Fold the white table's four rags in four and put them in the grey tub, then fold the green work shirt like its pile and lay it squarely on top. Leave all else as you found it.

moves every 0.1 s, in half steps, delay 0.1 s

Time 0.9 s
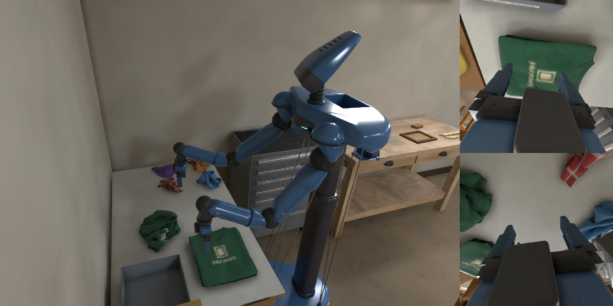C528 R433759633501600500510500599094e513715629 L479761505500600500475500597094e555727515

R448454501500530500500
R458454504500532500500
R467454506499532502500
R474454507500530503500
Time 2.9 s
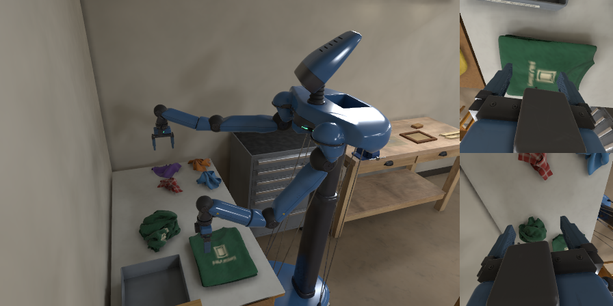C528 R409705640500600500596500527094e488661633 L480761505500600500475500597094e555727515

R500498500
hold
hold
B500497500
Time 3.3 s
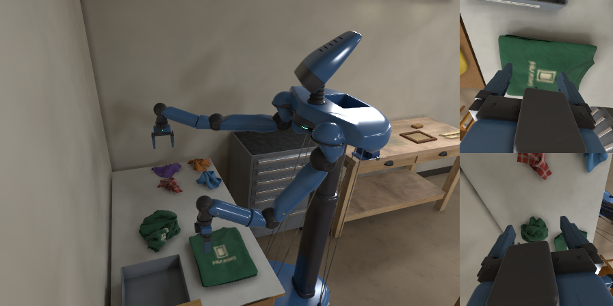C528 R409704641500600500597500525094e487659634 L480761505500600500475500597094e555727515

B500489500
B500479500
B500469500
R497504513 B500461500
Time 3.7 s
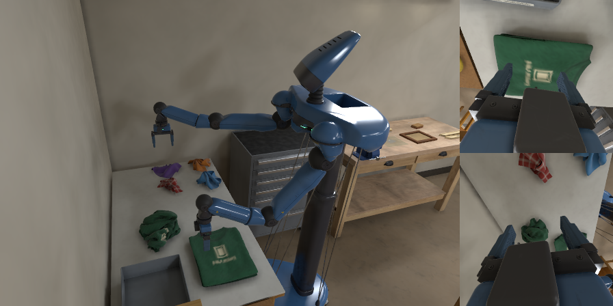C528 R408704645500600500597500525094e486659638 L478761510500600501475499597094e554727519

B500454500
B500449500
B500446501
B500445501
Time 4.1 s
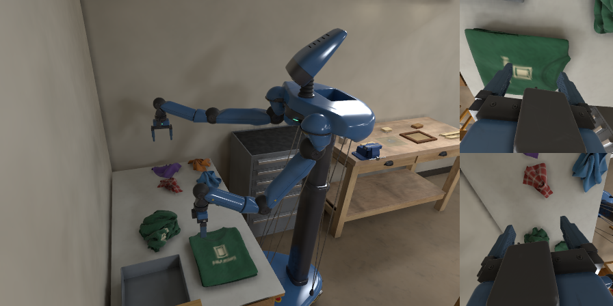C528 R402704667500600500597500525094e481659657 L473761532500600500475500597094e549727538

B500446500
B500450500
B500455500
B500461500
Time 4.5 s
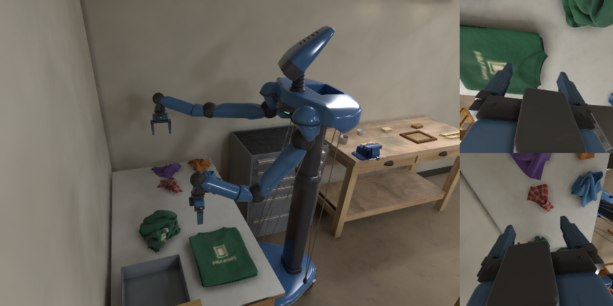C528 R396704690500600500597500525094e476659680 L467761555500600500475500597094e543727561

B500469500
B500479501
B500490500
hold
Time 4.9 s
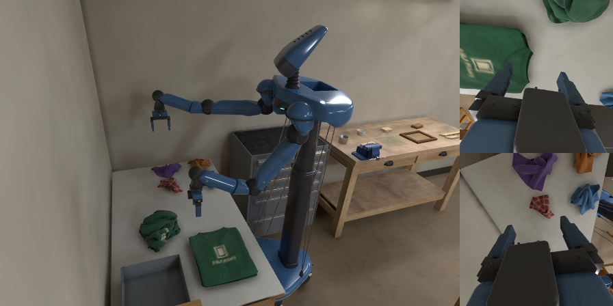C528 R393705702500600499597500525094e472659694 L464761567500600499475501597094e540727575

hold
hold
hold
hold
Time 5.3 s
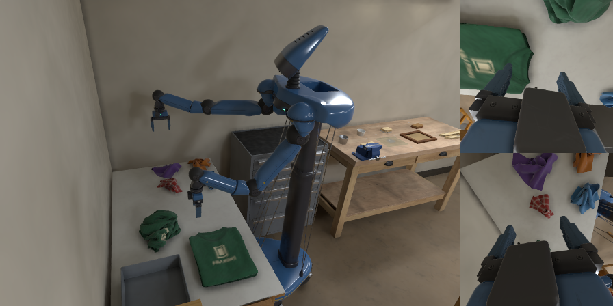C528 R394704700500600500597500525094e472659694 L464761565500600500475500597094e540727575

hold
hold
hold
hold
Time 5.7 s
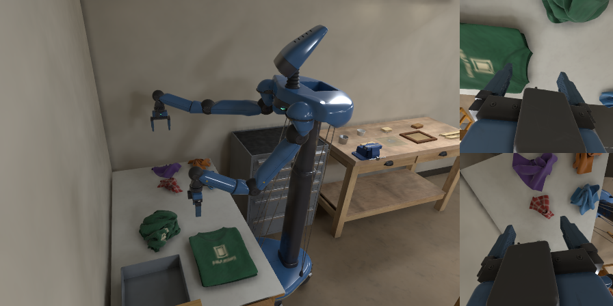C528 R393704702500600500597500525094e472659694 L464761566500600500475500597094e540727576

R504502498500498500500
R515528497500486500500
R527556496500474500500
R532568495501470506500
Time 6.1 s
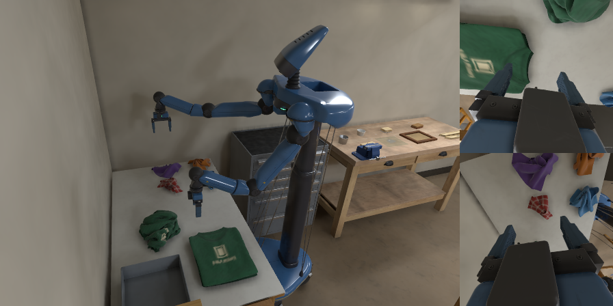C528 R396708700500600500595500532094e473665694 L464761566500600500475500597094e540727575

R535564495503470513500
R540562491503468515500
R543558491503468515500
R543558494504470514500
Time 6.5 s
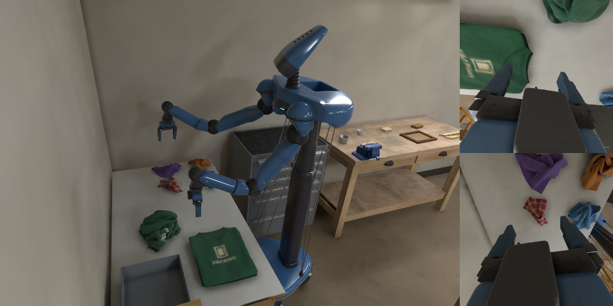C528 R403723699490600501584508554094e481692693 L464761566500600500475500597094e540727575

R545556495505470509500
R548556498505470504500
R551554497504470501500
R551552497506470499500
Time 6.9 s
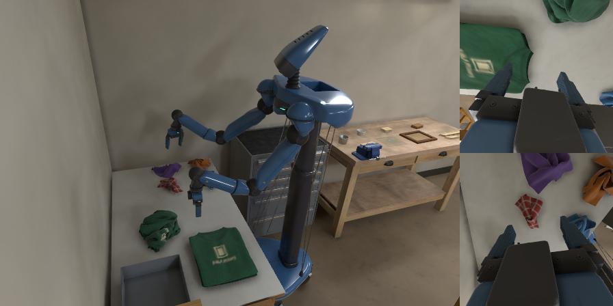C528 R414735698484599501569511572094e494711692 L464761566500600500475500597094e540727575

R554550497506468499500
R557546497504468498500
R557544497504470498500
R558544498506470499500
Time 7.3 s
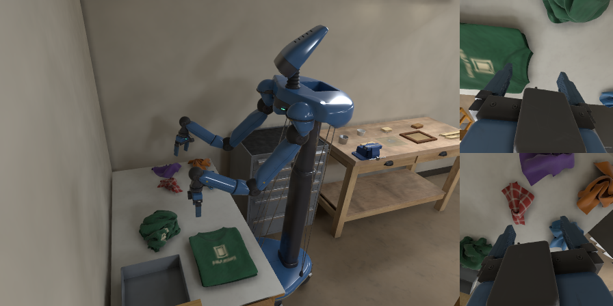C528 R426746697484599501549507587094e505722691 L464761566500600500475500597094e540727575

R560542499506470499500
R564540500506470499500
R567540500506470499500
R570538503505470497500
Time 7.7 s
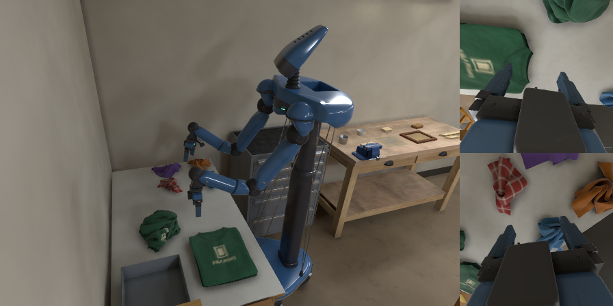C528 R439755697483599501527503596094e519731690 L464761566500600500475500597094e540727575

R573536502505470497500
R577536503504470495500
R580536503505470491500
R581532504503470493500
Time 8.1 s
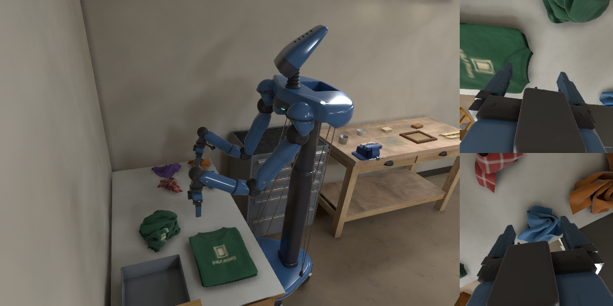C528 R456764698486599501504499600094e535738689 L464761566500600500475500597094e540727575

R583530505504470495500
R586530505504468495500
R581526504502470491500
R552514503501484493500
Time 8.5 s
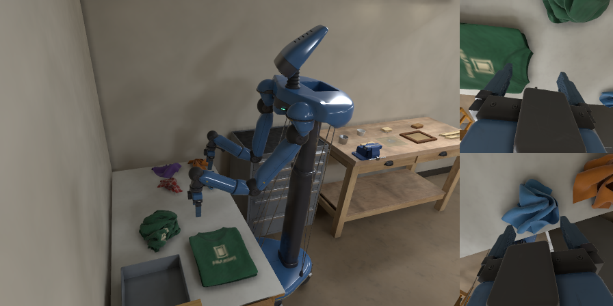C528 R475770699490599501480497598094e552742688 L464761566500600500475500597094e540727575

hold
R500502500501500498500
hold
R500500500500496500460
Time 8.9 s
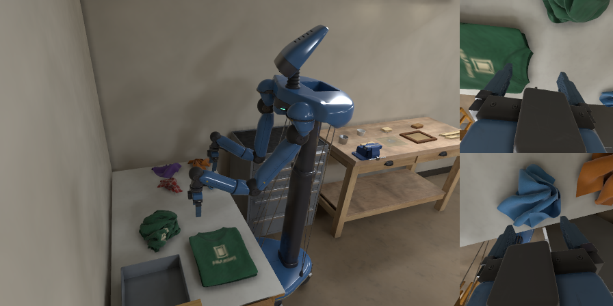C528 R479772699492600501476497597094e557742687 L464761566500600500475500597094e540727575

R500500500500484500460
R501504498501470498460
R501506498501464498464
R501506498501464498500
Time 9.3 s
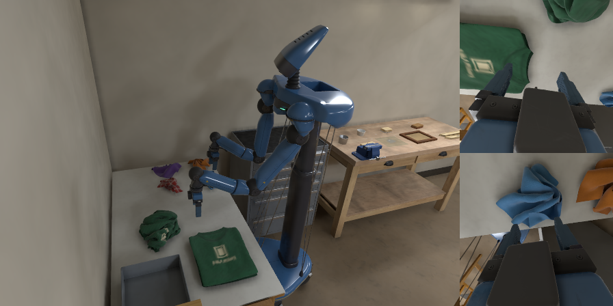C528 R479772699493600501460497592064e557742687 L464761566500600500475500597094e540727575

R503506500501464498500
R501506498501464498500
R501506498501464498500
R501506498501464498500
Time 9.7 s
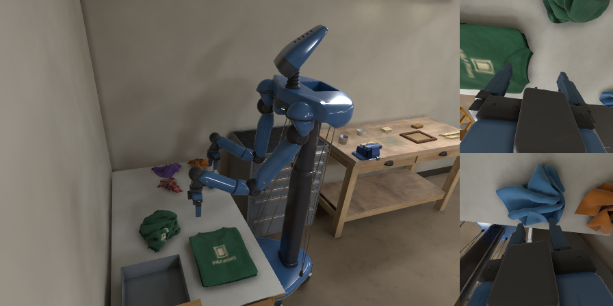C528 R479774699494600499437496577050e557742687 L464761566500600500475500597094e540727575

R503506500501462498500
R503504500503462500500
R501506498503464500500
R501506498501464498500
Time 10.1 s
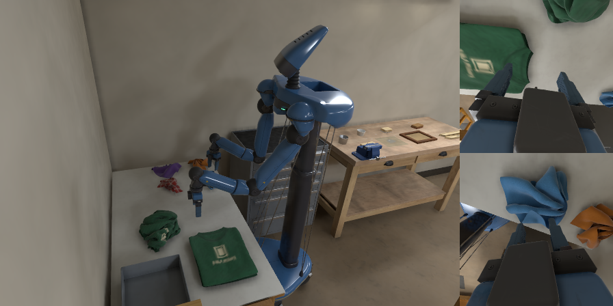C528 R479775699495600499417496556050e557742687 L464761566500600500475500597094e540727575

R503506500501464498500
R502504501501464498500
R501506498501464498500
R501506498501464498500
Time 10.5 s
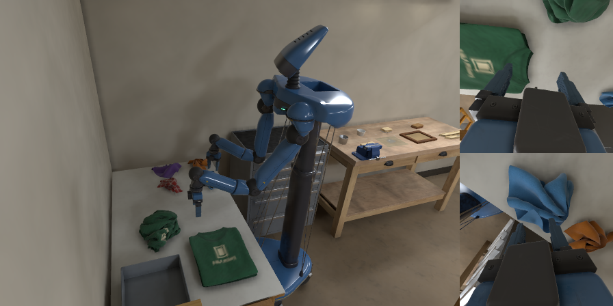C528 R480776699496600499405497531050e557742687 L464761566500600500475500597094e540727575

R503506500501464498500
R501504498501464498500
R501506498501464498500
R502506501501462498500
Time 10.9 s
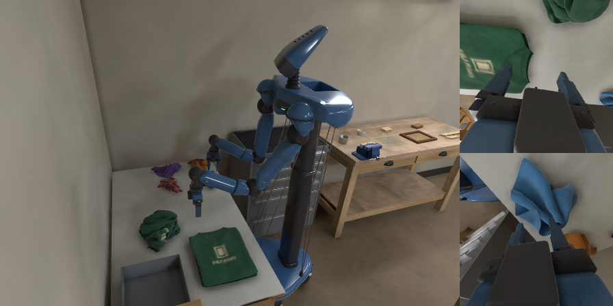C528 R480778698498600499400498503050e557742687 L464761566500600500475500597094e540727575

R502506501501462498500
R501506498502464501500
R501506498502464501500
R503504500501464498500
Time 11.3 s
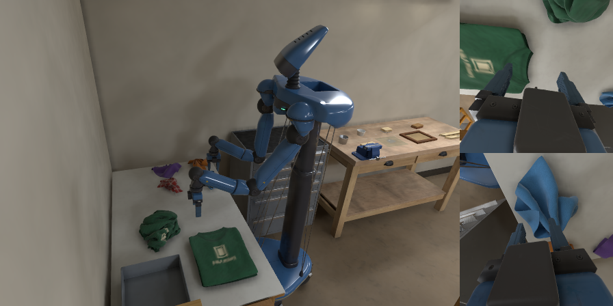C528 R480780698498600500403498474050e557742687 L464761566500600500475500597094e540727575

R503504500501464498500
R501506498501466498500
R500504500501480498500
R500500500
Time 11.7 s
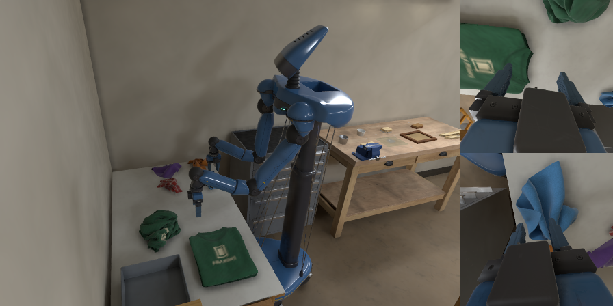C528 R481781698500600500413500450050e557742687 L464761566500600500475500597094e540727575

hold
R500500500500500500500
R500500500
R500502500
R502516501
R503534500
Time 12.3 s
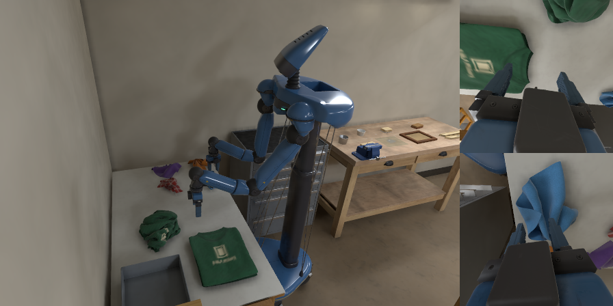C528 R480781698500600501414500449050e557742687 L464761566500600500475500597094e540727575

R503542500
R503542500
R502542501497500500500
R502540501
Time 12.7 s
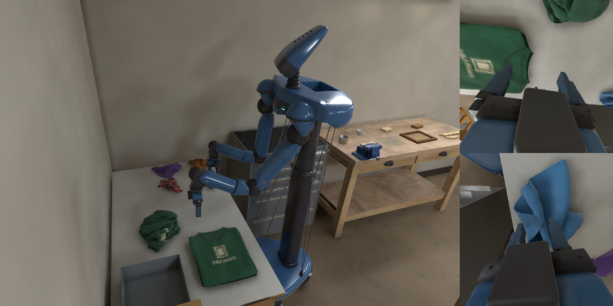C528 R481789698500600501414500449050e559742687 L464761566500600500475500597094e540727575

R502524501
hold
hold
hold
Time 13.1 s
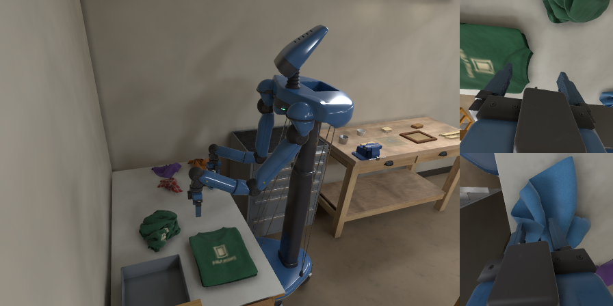C528 R481795698500600499414500449050e560742687 L464761566500600500475500597094e540727575

hold
R500500500500500500490
R500500500500500500490
R500500500500500500490
R500498500500500500490
R501498498500500500490
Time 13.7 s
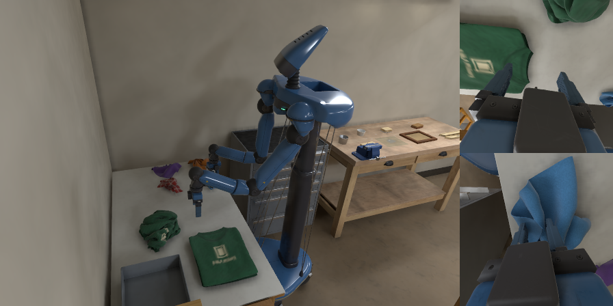C528 R481795698500600499414500449039e560742687 L464761566500600500475500597094e540727575

R500500500500500500490
R500500500500500500490
R500500500500500500490
R500500500500500500490
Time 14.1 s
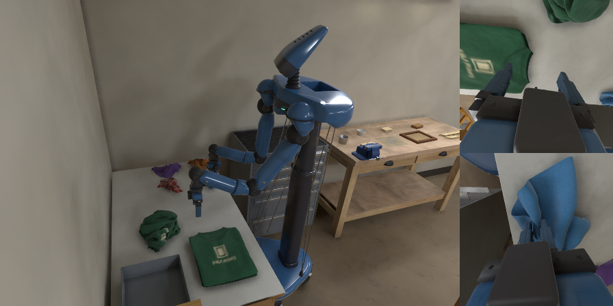C528 R481795698500600499414500449019e560742687 L464761566500600500475500597094e540727575

R500500500500500500491
R500498500500500500495
R500498500500500500495
R500500500502500501495
hold
R503500500500500500500
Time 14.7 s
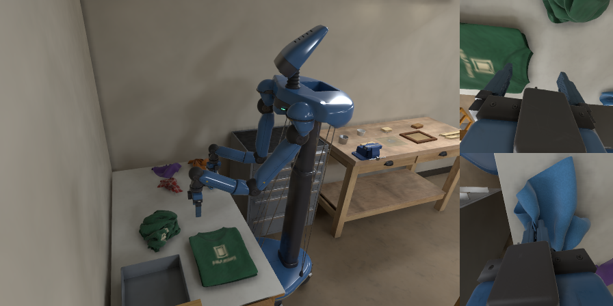C528 R481795698500600500414500449007e560742687 L464761566500600500475500597094e540727575

hold
R500498500
hold
hold
R500500500
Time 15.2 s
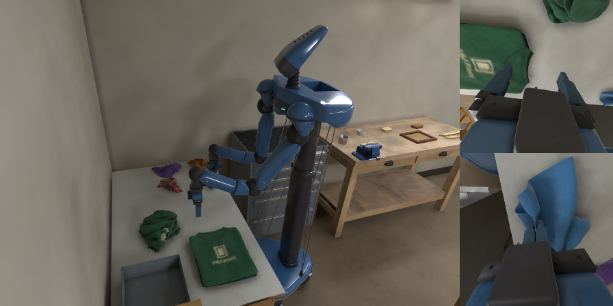C528 R481795698500600500414500449006e560742687 L464761566500600500475500597094e540727575

hold
hold
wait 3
R497480495500502500500
R492458491500504500500
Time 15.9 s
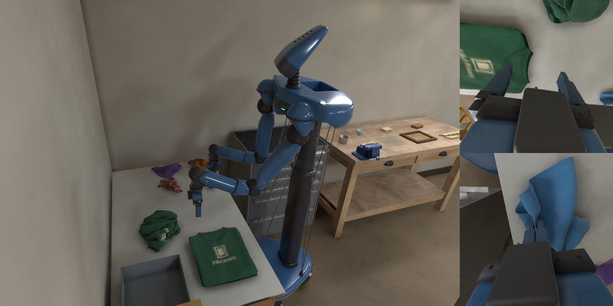C528 R481795698500600500414500449006e560742687 L464761566500600500475500597094e540727575

R490450490500504500500
R492452488500504500500
R492454488500506500500
R492456488
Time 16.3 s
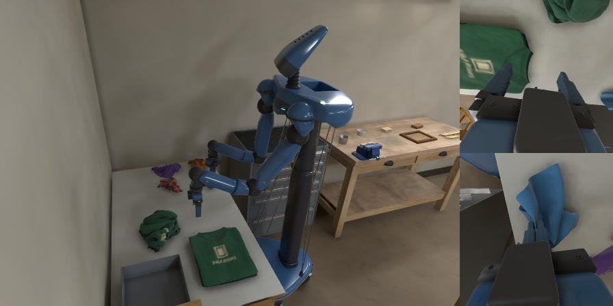C528 R479785696499600500412500452006e557742687 L464761566500600500475500597094e540727575

R495472493500502497500
hold
hold
R500500500
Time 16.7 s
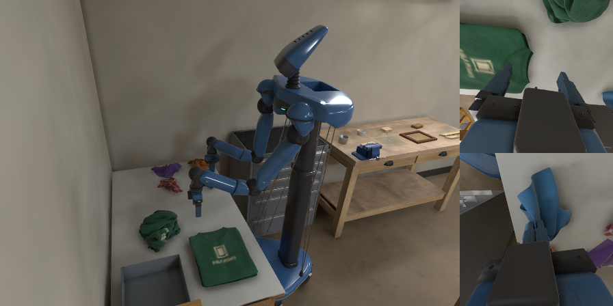C528 R478779694500600500411500454006e554742687 L464761566500600500475500597094e540727575

hold
hold
hold
hold
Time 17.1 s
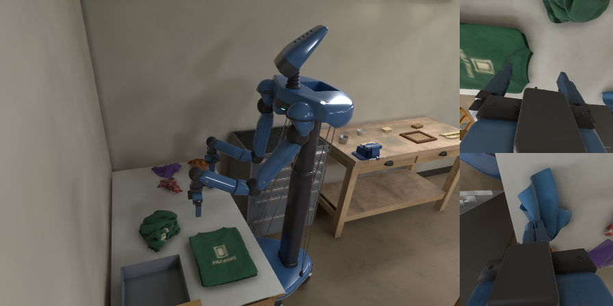C528 R478779694501600500411500454006e554742687 L464761566500600500475500597094e540727575

hold
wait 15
R497496497500500503500
R484472487500502516500
R474448479500504526500
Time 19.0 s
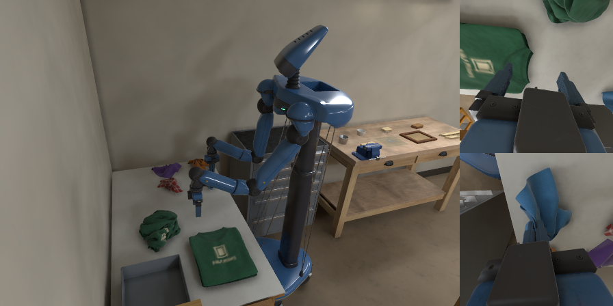C528 R478779694500600500411500454006e554742687 L464761566500600500475500597094e540727575

R469438472500506523500
R471440469499506517500
R470442468497504516500
R469444465496504517500
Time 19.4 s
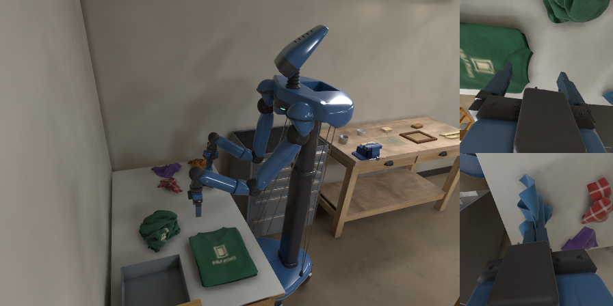C528 R471767688483599500411485458006e554742686 L464761566500600500475500597094e540727575

R473446463495504516500
R475448461495504516500
R474450459495504516500
R474452459493504515500
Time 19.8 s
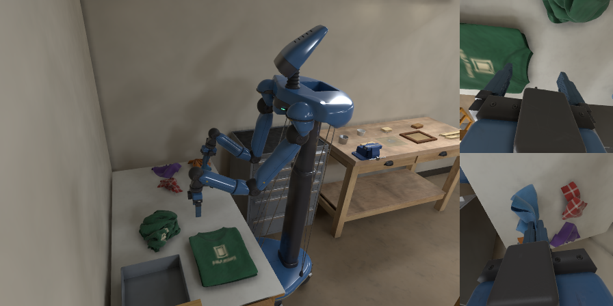C528 R465755680471596498412473461006e549741685 L464761566500600500475500597094e540727575

R476456457493504512500
R478458454491504511500
R478460451490504510500
R479460447491504508500
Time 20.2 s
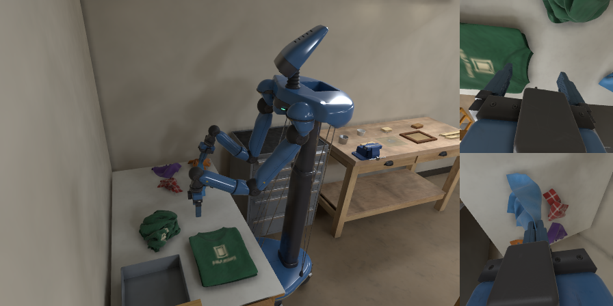C528 R460745670462592494414462466006e544740683 L464761566500600500475500597094e540727575

R481460444491504508500
R483462442488504508500
R483464442488504508500
R483466438488502508500
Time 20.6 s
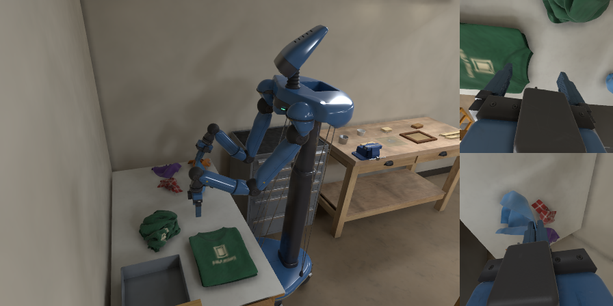C528 R455736658456589489416454472006e538739680 L464761566500600500475500597094e540727575

R485468436487502503500
R486470435488502498500
R487472430490502497500
R489476434493502497500
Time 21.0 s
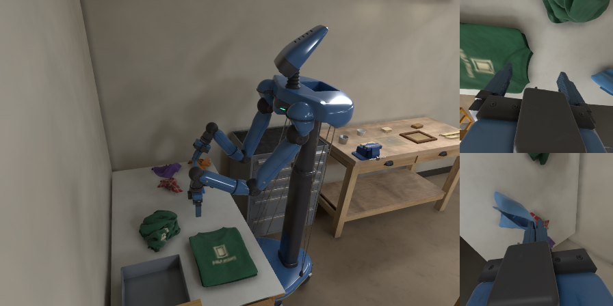C528 R452729644453587482416450478006e531736674 L464761566500600500475500597094e540727575

R494486459494502498500
hold
hold
hold
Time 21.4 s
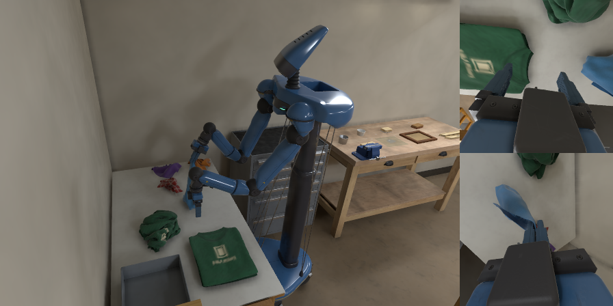C528 R450726635455587479415451481006e527733670 L464761566500600500475500597094e540727575

hold
hold
R500498500
hold
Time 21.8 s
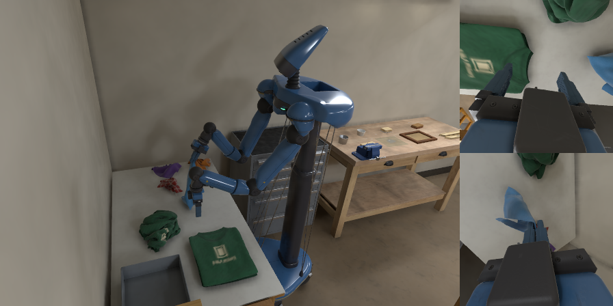C528 R450726635455587479415451481006e527734670 L464761566500600500475500597094e540727575

hold
hold
hold
hold
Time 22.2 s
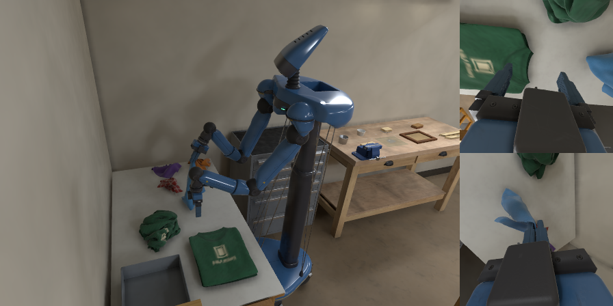C528 R450726635455587479415451481006e527733670 L464761566500600500475500597094e540727575

R500500500
hold
hold
hold
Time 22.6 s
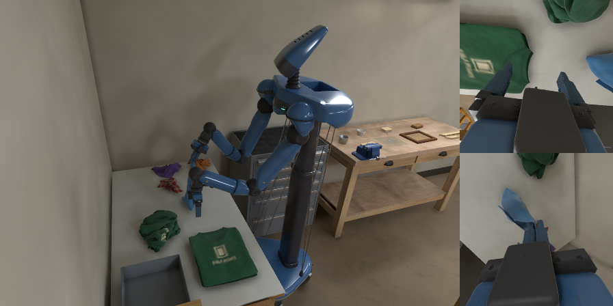C528 R450726635455587479415451481006e527733670 L464761566500600500475500597094e540727575

hold
hold
hold
hold
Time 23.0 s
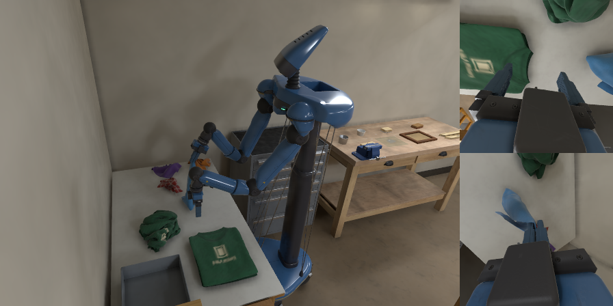C528 R450726635455587479415451481006e527733670 L464761566500600500475500597094e540727575

hold
hold
hold
hold
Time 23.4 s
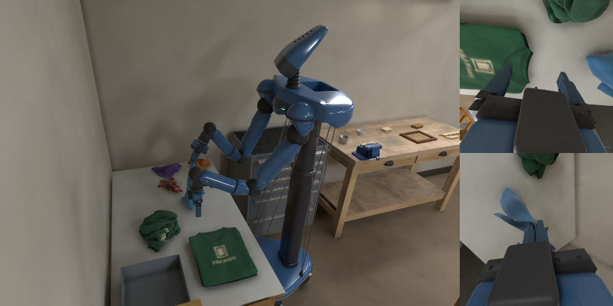C528 R450726635455587479415451481006e527733670 L464761566500600500475500597094e540727575

hold
hold
hold
hold
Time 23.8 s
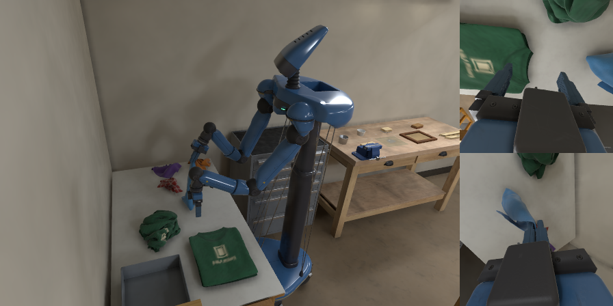C528 R450726635455587479415451481006e527733670 L464761566500600500475500597094e540727575

hold
hold
hold
hold
